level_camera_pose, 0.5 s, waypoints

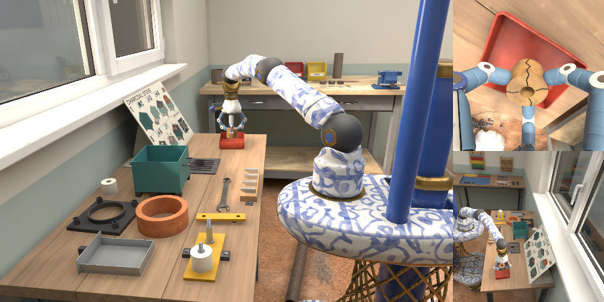R 13 463 1452, 0 100 1, 4 -1 100, 43, tips 0 -31 133, 25 14 133, -25 14 133. Base. Camera 523, -1 36 93, 100 2 0
R503616613500600501504499600043t500500500i500500500m500500500 B500500500

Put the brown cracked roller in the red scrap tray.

R503624613500600501504499600028t500505498i493497497m508496496
